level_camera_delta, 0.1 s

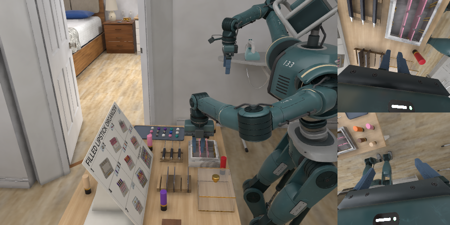R 284 431 1368, 0 100 0, 9 0 100, 110. L 110 631 946, 0 100 0, 100 0 -6, 19. Base. Camera 736, -1 44 90, 100 1 0

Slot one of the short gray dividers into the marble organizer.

R500500500500500500500 L473502445500500500500 B500500500
